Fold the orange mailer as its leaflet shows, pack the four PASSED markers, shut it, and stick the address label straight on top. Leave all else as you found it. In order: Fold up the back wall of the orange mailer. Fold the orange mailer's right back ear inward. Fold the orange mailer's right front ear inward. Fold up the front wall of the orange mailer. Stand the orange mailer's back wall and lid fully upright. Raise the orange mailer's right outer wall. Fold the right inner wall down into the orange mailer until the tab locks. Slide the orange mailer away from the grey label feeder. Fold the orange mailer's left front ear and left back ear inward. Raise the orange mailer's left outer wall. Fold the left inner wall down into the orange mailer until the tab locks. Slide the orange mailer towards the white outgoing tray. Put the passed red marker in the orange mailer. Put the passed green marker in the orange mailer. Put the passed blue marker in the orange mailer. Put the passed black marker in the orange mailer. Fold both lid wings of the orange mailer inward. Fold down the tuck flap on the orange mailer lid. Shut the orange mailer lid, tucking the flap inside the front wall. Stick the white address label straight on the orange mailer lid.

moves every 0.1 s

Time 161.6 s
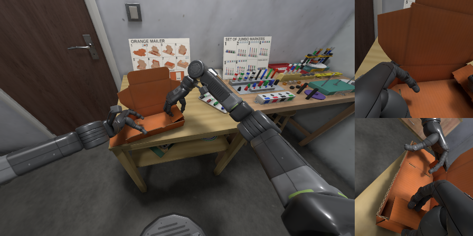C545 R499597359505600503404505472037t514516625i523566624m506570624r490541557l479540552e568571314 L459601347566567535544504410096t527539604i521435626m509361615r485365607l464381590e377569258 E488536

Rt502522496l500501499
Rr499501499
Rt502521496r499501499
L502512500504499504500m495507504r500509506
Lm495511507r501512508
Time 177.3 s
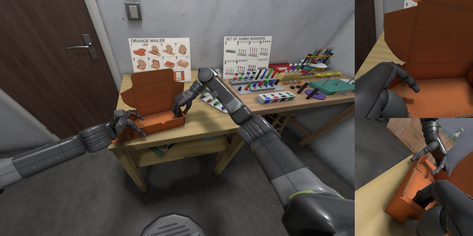C545 R506604362487599495409486461005t516535624i523555624m505555623r489545557l478542551e569575312 L459603346563568538545508411096t501521617i521435626m505369619r485371611l464381590e378571257 E488536

Lt495501499
Lt494498499m499511505
hold
hold
Lt499499500
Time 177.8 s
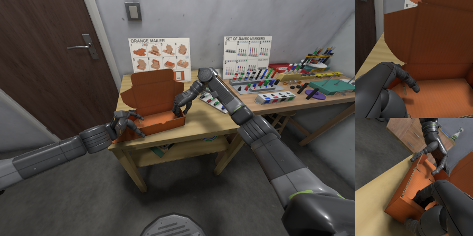C545 R506604361487599494409486461005t516535624i523555624m505555623r489545557l478542551e569575312 L459603346563568539545509411096t496520616i521435626m504370620r485371611l464381590e378571257 E488536

R500502499t501517494i499495498r500499499
R502505499500502500500t501518493i499494497m500495498
R503509500500504499500
R504513500500504499500
R504517500499503499500
R505520501498502498500i499496499m500496498
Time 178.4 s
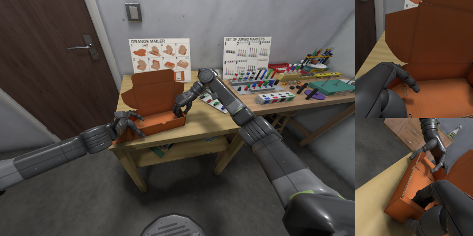C545 R506605363487599498408487464004t516535624i523554623m506555623r489545557l478542551e571577312 L459604347563568539545509411096t496520616i521435626m504372620r485371611l464381590e378572258 E488536

R505522501t501519493
hold
R505523500
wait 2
R506525501496501498500
R506527501
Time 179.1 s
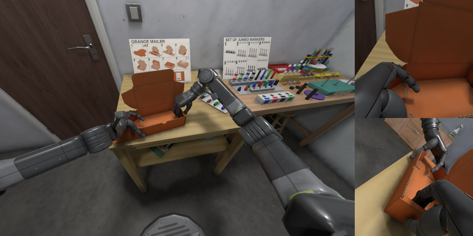C545 R506605363488599499408489463004t517535624i523555624m506555623r489545557l478542551e571577313 L459604347563568539545509411096t496520616i521435626m504372620r485371611l464381590e378572259 E488536

R507530501
R507531501
R507532501495502497500 Lt496498500
R507531501 Lt493497499
R506526500494503498500 Lt492497499
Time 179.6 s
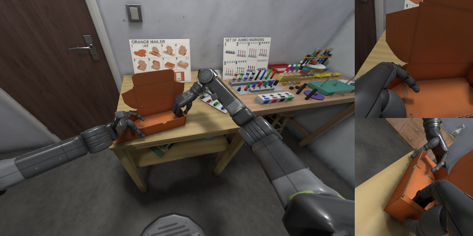C544 R506605364489599501408490462004t517535624i523555624m506555623r489545556l478542551e571577313 L459604347563568539545509411096t492518616i521435626m504372620r485371611l464381590e378572259 E488536

R505521500 Lt495498499
R505520500494502500500 Lt499499500m499509504
Lt501499500
Rr500499499
hold
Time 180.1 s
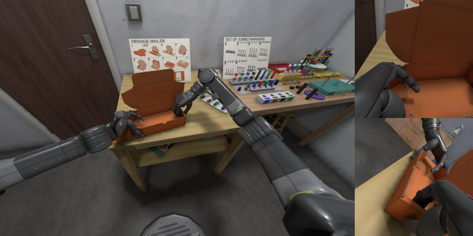C545 R506605363488599500408489463004t517535624i523555624m506555623r489545557l478542551e571577312 L459604347563568539545509411096t489516615i521435626m504373621r485371611l464381590e378572258 E488536

hold
R504516500495502499500t502529487i498490495m500491495r500498500
R503513499t504538480i497485493m499486492
R503512499495502500500t504539479r500499499
R503513500t504539478i497485493m499485492
R504517500e501503499
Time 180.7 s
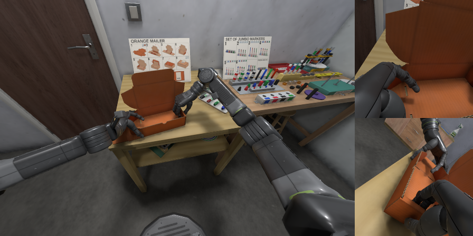C545 R506604362488599498408488463003t517536624i522554624m505554623r489545557l478542551e571577312 L459604347563568538545509411096t489517615i521435626m504373621r485371611l464381590e378571258 E488536

R504522500497502499500
R505526500497502498500m496486492
R506529500
R506530500
R506529500495502498500
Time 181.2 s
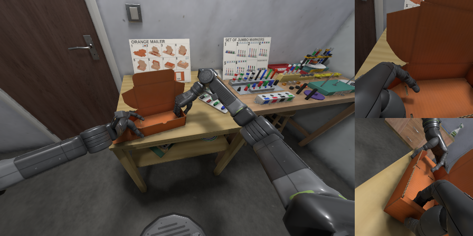C544 R506605364488599500408489463003t517536623i521554623m509554623r489545556l478542551e572576313 L459604347563568538545509411096t490516615i521435626m504373621r485371611l464381590e378572259 E488536

R501502503500500500500 L501501503500500500500
Lt496498499
R500502502 Lt493497498
R500502498498501501500 Lt492496498m501508503
Lt495497499m501509503
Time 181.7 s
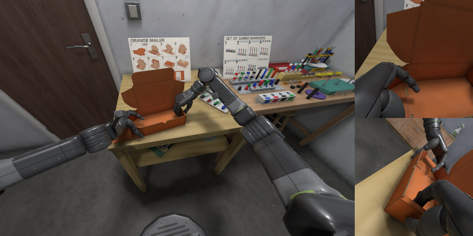C545 R506604363489599501408490463003t517536623i521554624m509554623r489544556l478542551e572576311 L459603347563568539545509411094t484514614i521435626m503375622r485371611l464381590e378571257 E488536

R500503498498501501500t503536481i499486493m496487493 Lt499498500
R502506499495501501500t503531486i499489495m497490495 Lm501508503
R504509499493500501500t502527488i499491496m499491495
R504515500494500500500t502524490i499493497m501492496
R505522500497501499500t502522491i500494497m499494497
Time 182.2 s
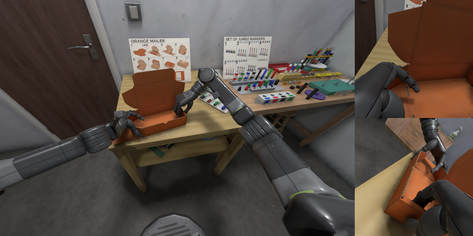C545 R507604363487599497408487463004t516535624i522554624m507554623r489544556l478542551e570575312 L459603347563567539545509411092t483513614i521435626m504376622r485371611l464381590e378571257 E488536

R506529500498502497500t502521492i500495498m499495497
R507536501497501496500t501520493m499495498
R508541501495501495500t501519494i499495499m500496498 L502502501
R501502503499500500500t500518494i499496499 L501501503t496498499m500508503
R501502503499500500500 Lt493497498
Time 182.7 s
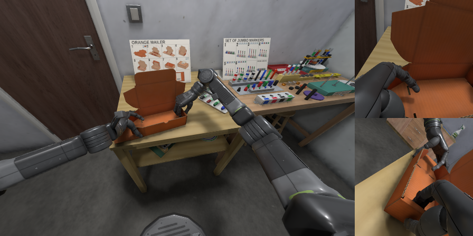C544 R508605365489599501408490461004t517535624i523555624m506555623r489544555l478542551e571576314 L459604348563567539545509411090t482512614i521435626m504377622r485371611l464381590e378572259 E488536

Lt493496497
Lt495496498m501508502
Lt497496499
R500503498 L501499498m501509503
hold
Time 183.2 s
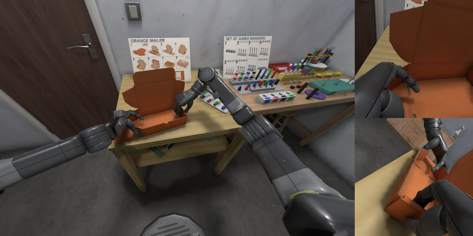C545 R507604364488599501408489461005t516535624i522555624m506555624r489544556l478542551e570575312 L459603347563567539545509411089t477510612i521435626m504377622r485371611l464381590e378571257 E488536

hold
Lt515505505m500490496r499492495
Rt501517494 Lt519513503m500485492
Lt524517502m500483490r499495496
Lt524515499m501484488
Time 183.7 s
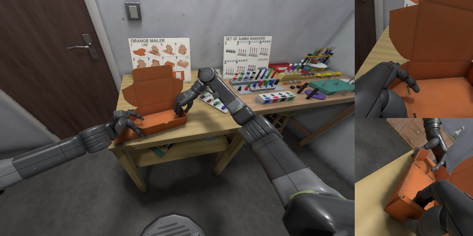C545 R507605364488599501408489461005t516535624i522555624m506555624r489544555l478542551e570575312 L459603347563567538545509411096t493519615i521435626m504365616r484364607l464381590e378571257 E488536

Lt520511498m500498499r500500499
Rt500516494 Lt514506499m500506505r500500499
Lt509500500m500509507
Lt505500499m500510507
Lt505500499m500512507
